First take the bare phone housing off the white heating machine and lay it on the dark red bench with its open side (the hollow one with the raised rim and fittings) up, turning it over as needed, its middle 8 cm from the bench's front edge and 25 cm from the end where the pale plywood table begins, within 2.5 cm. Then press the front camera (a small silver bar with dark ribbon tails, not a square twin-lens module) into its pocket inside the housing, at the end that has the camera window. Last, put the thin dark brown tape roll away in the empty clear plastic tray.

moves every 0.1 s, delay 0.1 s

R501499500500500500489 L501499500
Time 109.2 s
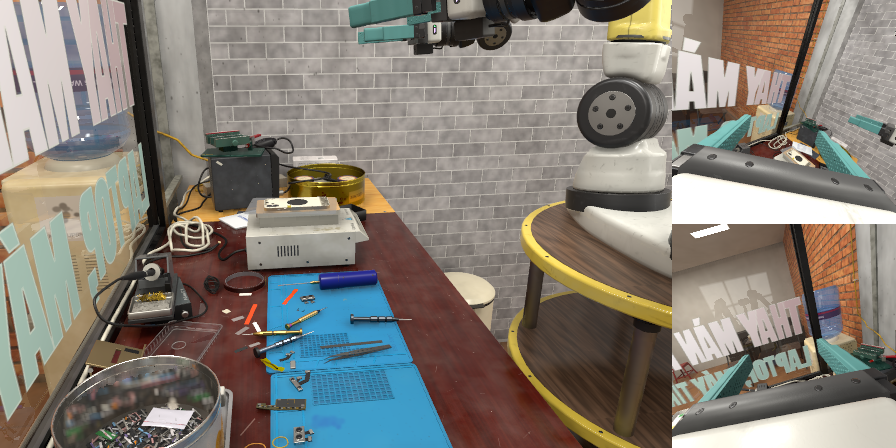C520 R513497533400507494494504600110e629432495 L515491430427513567567496574110e638433389

R498505499500500498500
R493514498501500494500
R487524497501499490500
R483532495502499486500
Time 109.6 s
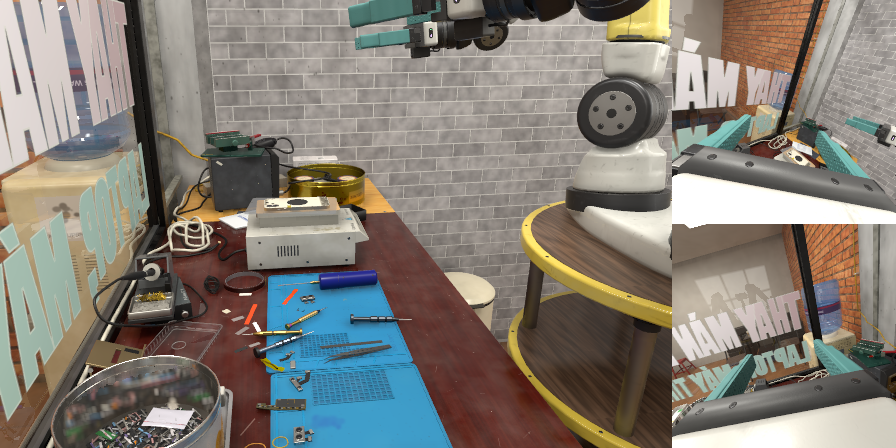C520 R511501533401513493494504600099e628432496 L515491430427513567567496574110e638433389

R480539494502499483500
R478542494502499482500
R477544494502499481500
R478543494502499481500
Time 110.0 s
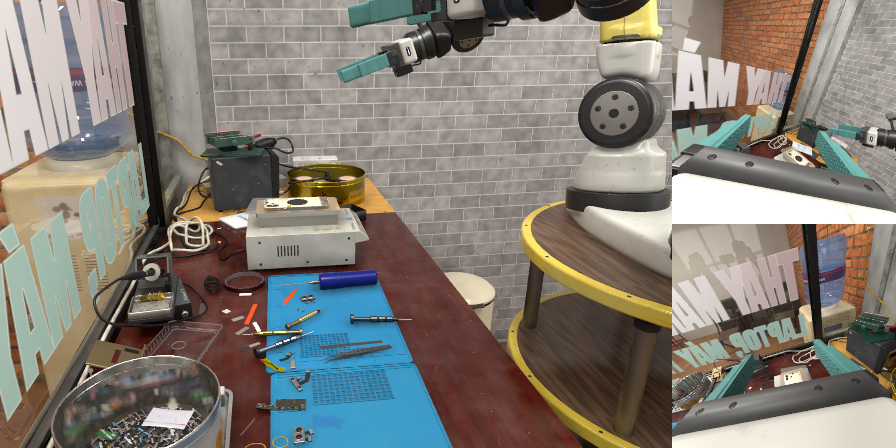C520 R501519530408538492493503600099e621434501 L515491430427513567567496574110e638433389

R479543495502499481500
R479543494502498481500
R480541494502498481500
R481538495503499483500
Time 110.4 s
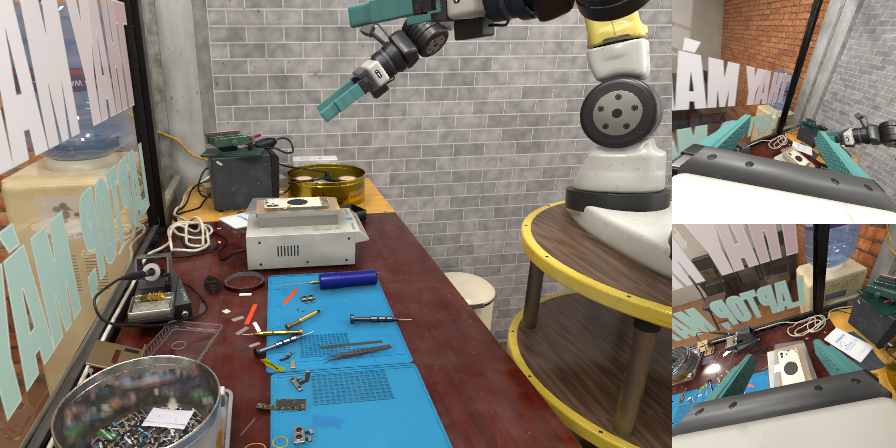C520 R491538528423563491490502600099e608437509 L515491430427513567567496574110e638433389

R481536496503500484500e457514499
R481538494502499483500
R482539493502499482500
R484537496503500483500
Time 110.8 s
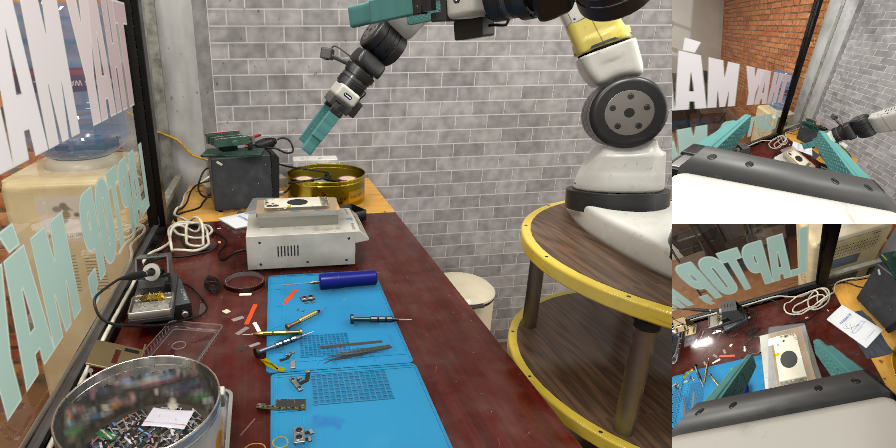C520 R482555525441580493489501599099e589443509 L515491430427513567567496574110e638433389

R486531496502500485500
R489523497501500489500
R493515498501500493500
R498507499
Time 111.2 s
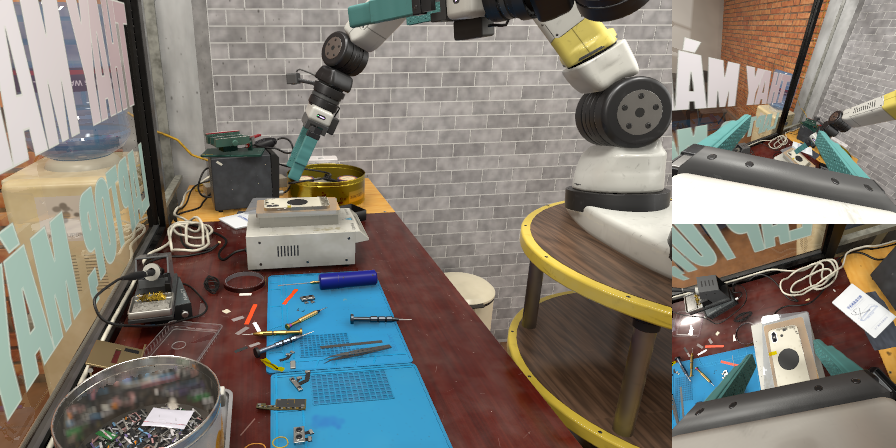C520 R475568524459591495488500599099e568454499 L515491430427513567567496574110e638433389

hold
R502499500500500500500
hold
hold
hold
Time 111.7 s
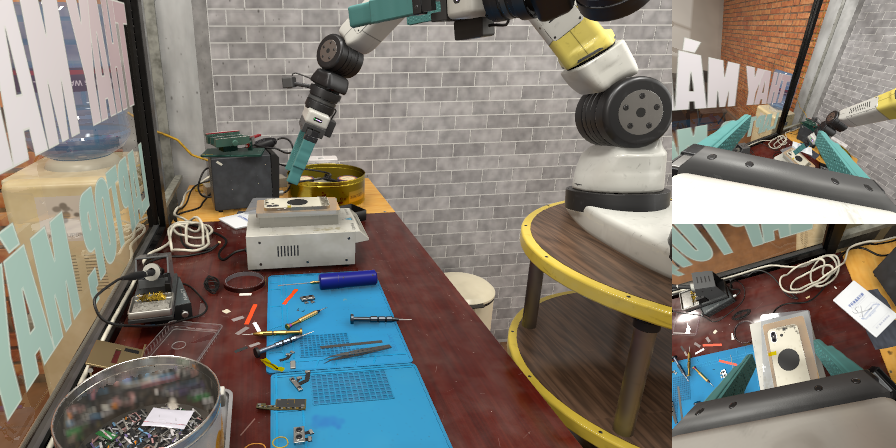C520 R475569524460591495488500599099e567454498 L515491430427513567567496574110e638433389

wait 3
R498505499500500500493
R495513499
R491520500
R490522500
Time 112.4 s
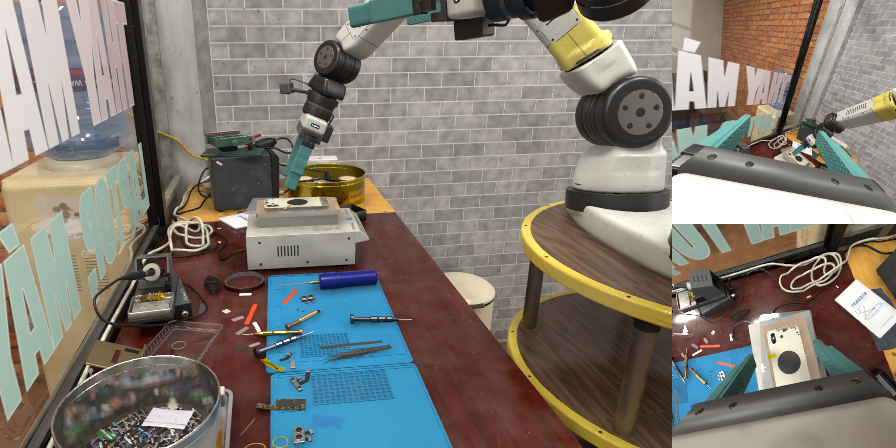C520 R473573524460592495488500599092e565456499 L515491430427513567567496574110e638433389

R491520499
R492517499
R494514499
R496511499
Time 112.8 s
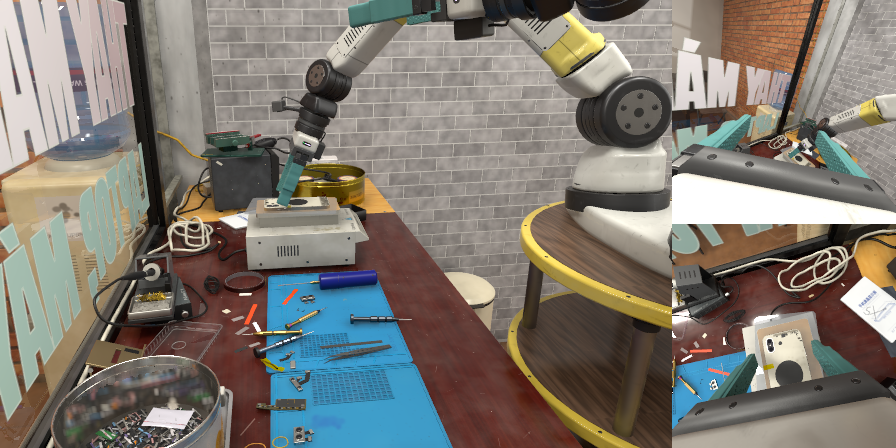C520 R469582523460592495488500599092e559462500 L515491430427513567567496574110e638433389

R498506499
R500501500
hold
hold
R501499500500500500474
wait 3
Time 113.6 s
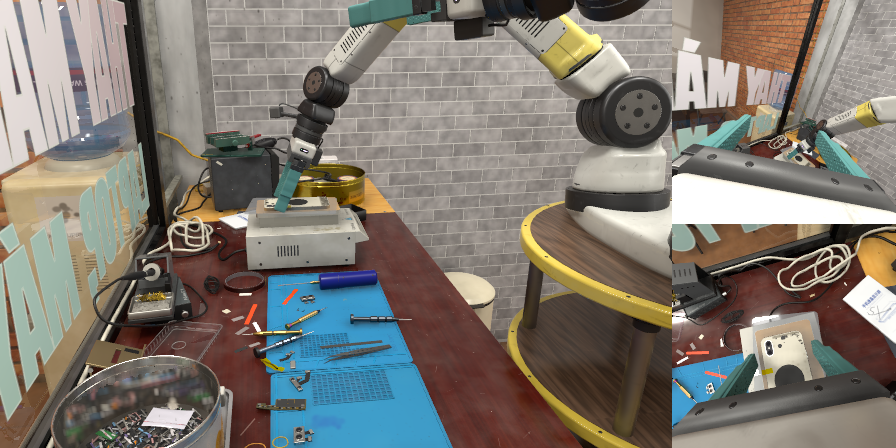C520 R468584523460592495488500599092e557464501 L515491430427513567567496574110e638433389

hold
hold
hold
hold
R501497499500500501494 L502500500500500500485
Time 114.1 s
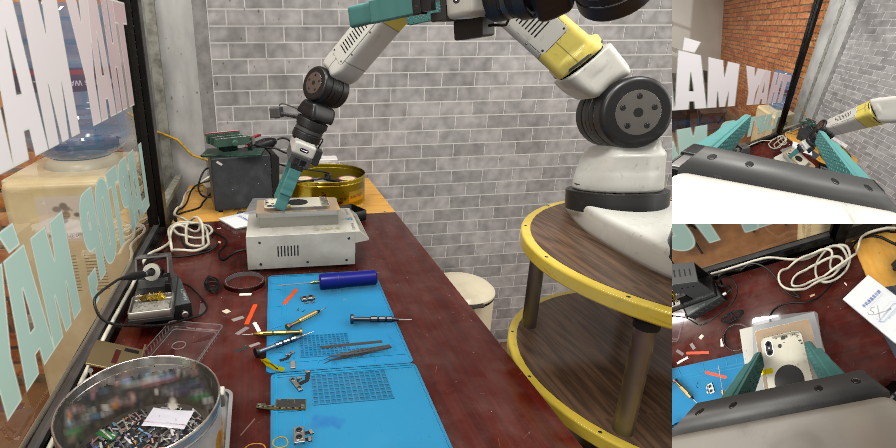C520 R468584523460592495488500599070e557464501 L515491430427513567567496574110e638433389

R501488499 L502504501502501498500
R502478500 L503509504504502495500
R504468497497501500500 L503515506505503491500
R507464493493502500500 L504519508507503489500
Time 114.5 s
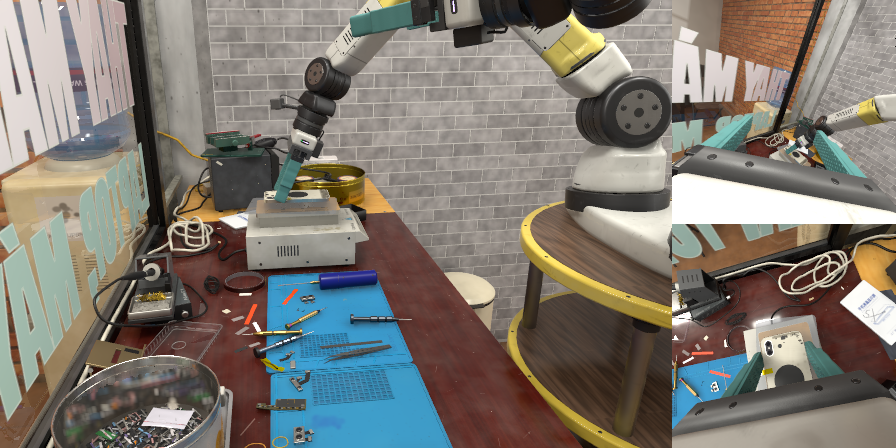C520 R468578523459591495488501599070e559462500 L516494431429514569568489573096e637433389

R511474490488502500500 L504521509508504488500
R515487486484502501500 L504523510508505486500
R516494485482503502500 L504523511509505486500
R517494484482503501500 L505523510509504486500
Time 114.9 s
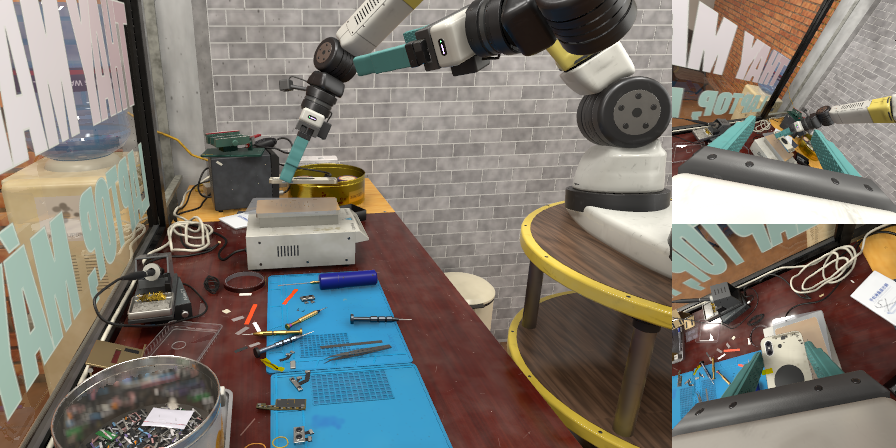C520 R473569518458588479492519598070e566456504 L517504436437519575568467566095e628434388

R517493484482503501500 L505524510509504486500
R516493485482503502500 L505523510509504486500
R516493485481503502500 L504523510508505486500
R516493485481503501500 L505523510508505486500
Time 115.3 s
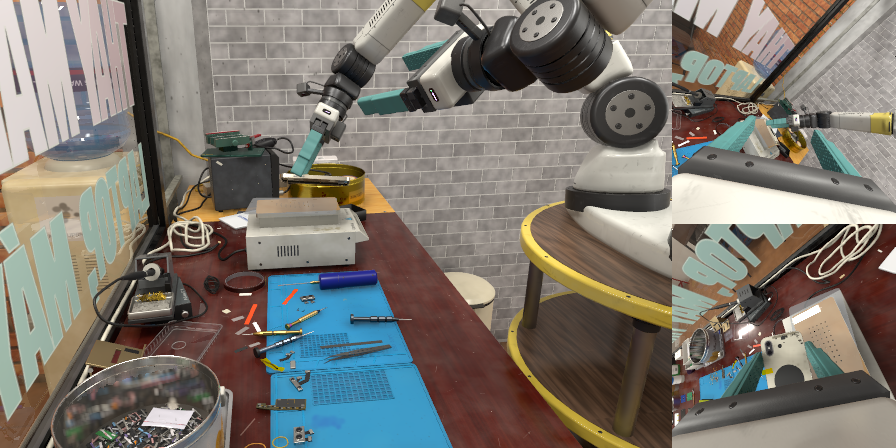C520 R481566511454577456497548588070e572455514 L518516441447520582562442554095e614437385

R516492485482503501500 L505523510509505486500
R517492485482502501500 L505522510509504486500
R517492485482503502500 L504522510509504486500
R516493486482503502500 L504522510509505487500
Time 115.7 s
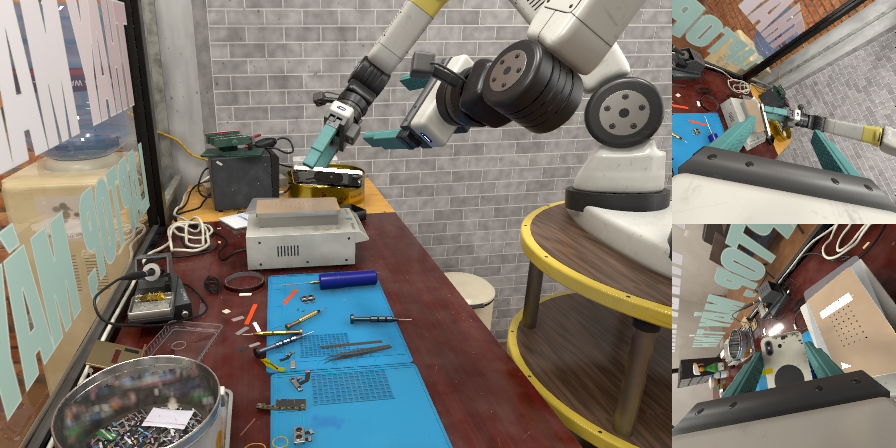C520 R487563506452564441499568574070e575456519 L520525445456519588552426542095e604440384

R516492486482503501500 L505523510509505487500
R516492486482502501500 L505522510508504486500
R517491486482503502500 L505522509508504486500
R517491486482503502500 L504522509509505486500
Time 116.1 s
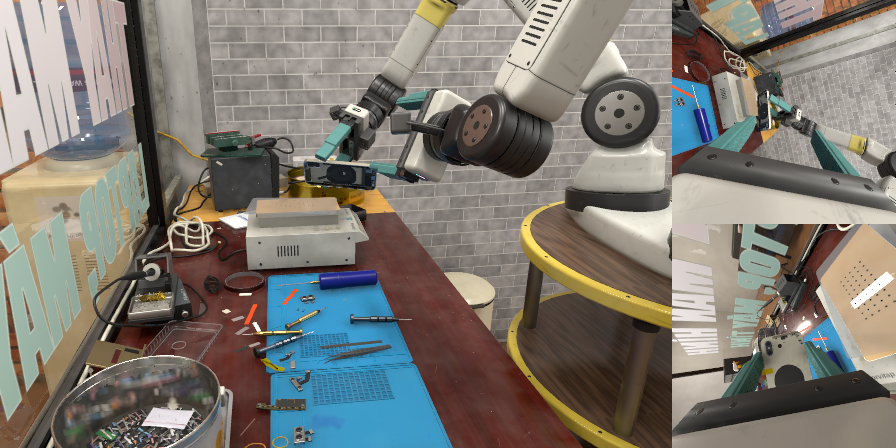C520 R493560500447545428501585553070e576458525 L521535450466515593537412528095e591447382

R516492487482503501500 L504522509509505486500
R516492487482502501500 L504521510509504486500
R516491487482503502500e499514518 L505521510509504486500
R516491488482503502500 L504521511508504487500
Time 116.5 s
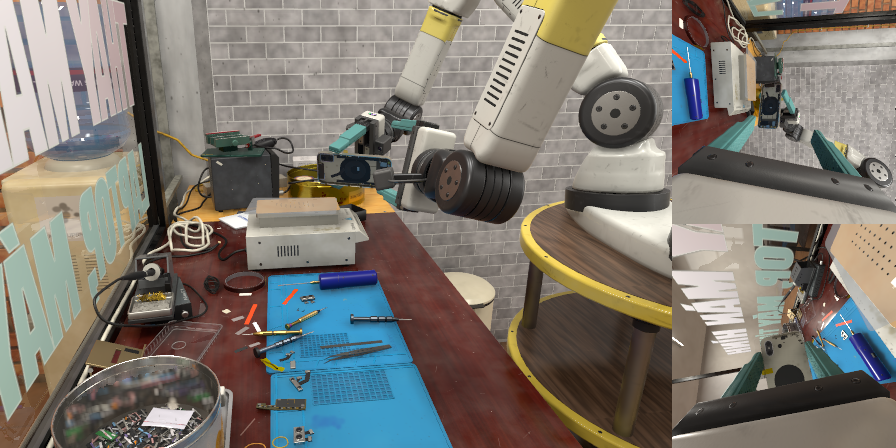C520 R500557494443524421501596528070e576462531 L522545454475508596519403513095e577458380

R515492489484502501500 L503520517508504487500
R513493491486502501500 L501518524508504488500
R511494493489502501500 L498511530505503493500
R508496495492501501500 L496503533
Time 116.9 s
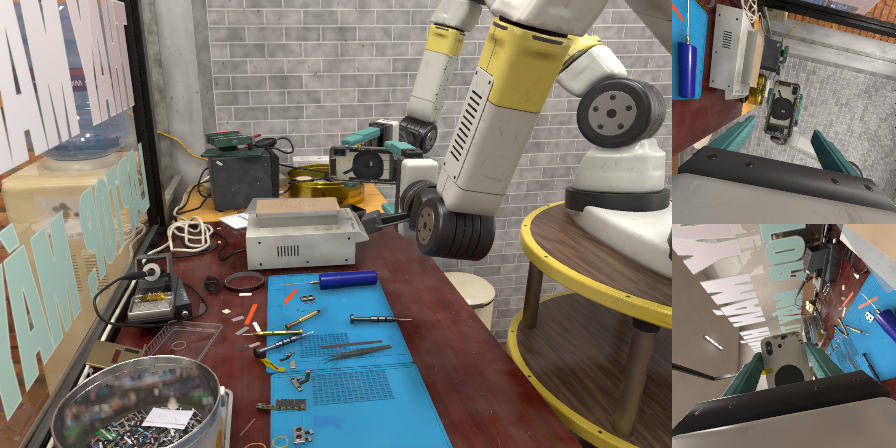C520 R505554490439505421501600505070e576467537 L523553463482500598501400500095e565470381

R505497496 L496500528
L498500519
R501499499 L500499508
L501499502
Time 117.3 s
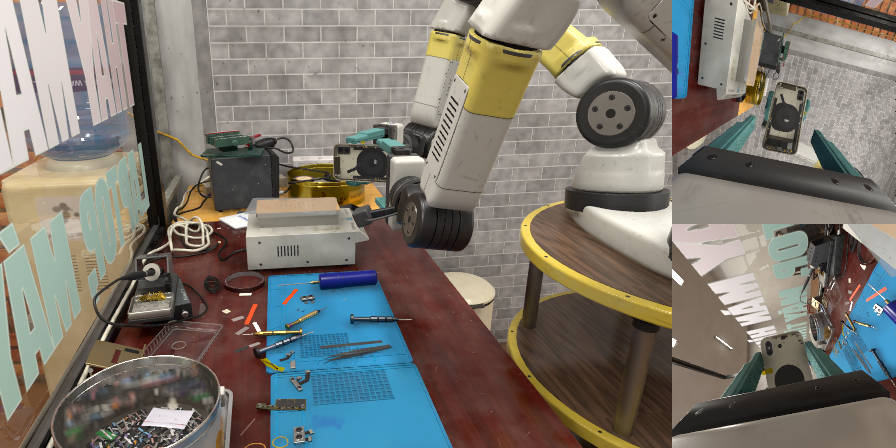C520 R507553489439500421500600500070e576469539 L521554474482500598500400500095e561473386

hold
L501499499
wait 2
L502499498
R501499498 L502498498
hold
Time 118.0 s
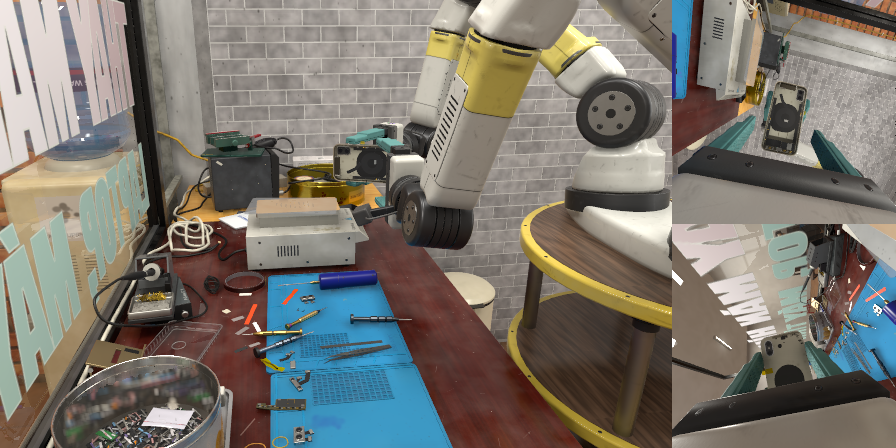C520 R507553489439500421500600500070e576469539 L521554474482500598500400500095e561473387

hold
hold
L500499506
L499499513
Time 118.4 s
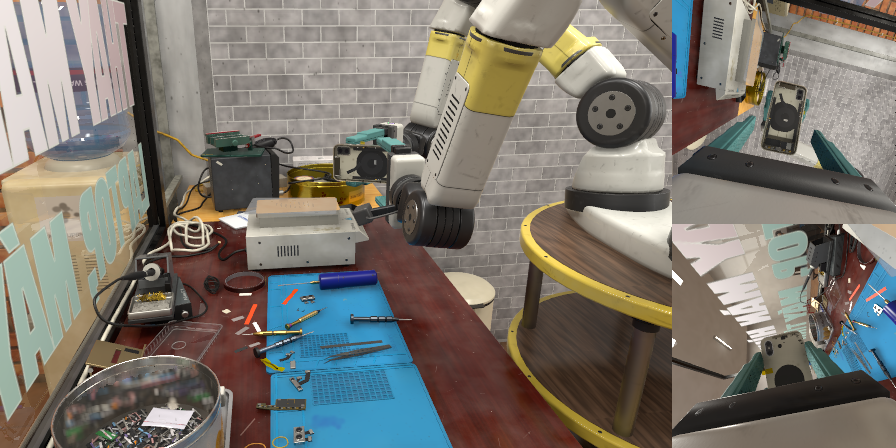C520 R507553489439500421500600500070e575469539 L521553474482500598500400500095e561473386

L498499518e496502514
L498499519
L498499517500500499500
L499499513
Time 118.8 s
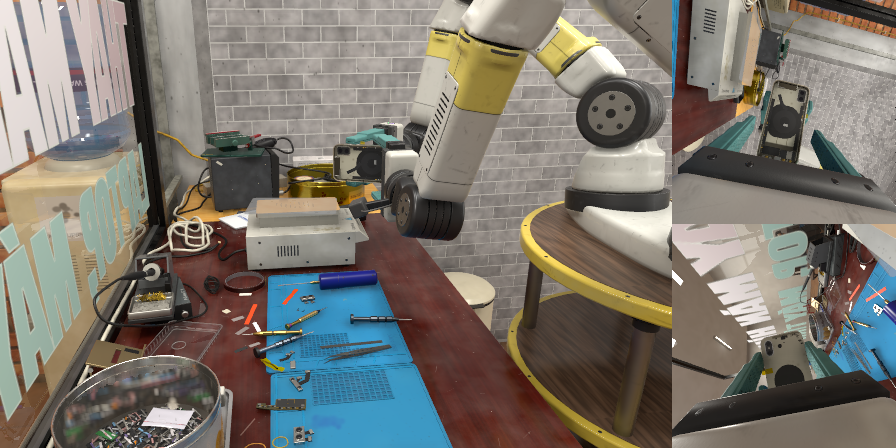C520 R507553489439500421500600500070e575469539 L519553483482500598500400500095e560473391

L500499506
hold
hold
L501499499500500501471
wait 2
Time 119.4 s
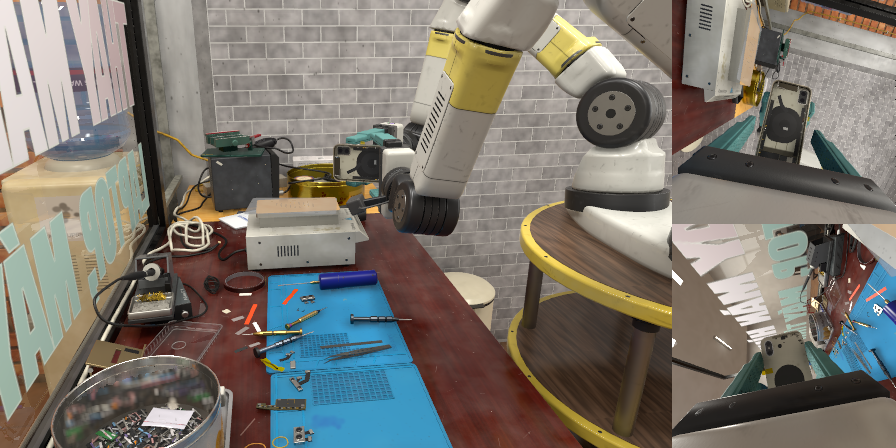C520 R507553489439500421500600500070e576469539 L519553485482500598500400500095e559474393

hold
hold
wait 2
L502499500501500500494
hold
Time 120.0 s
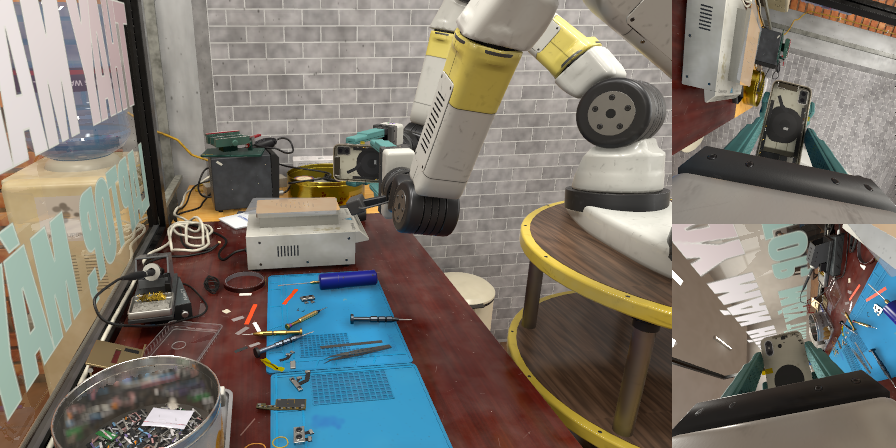C520 R507553489439500421500600500070e576469539 L519553485482500598500400500071e559474393

hold
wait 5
R501499499499500500526
hold
hold
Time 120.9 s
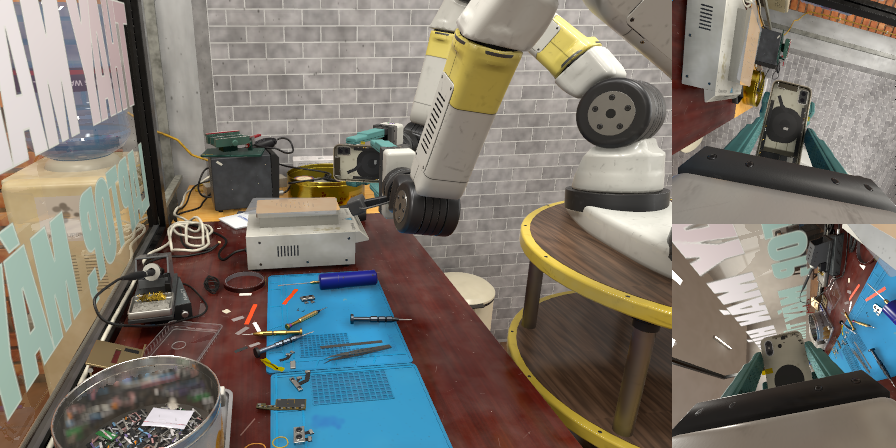C520 R507553489439500421500600500070e576469539 L519553485482500598500400500071e559474393

hold
hold
L501499499500500500500
R505499504
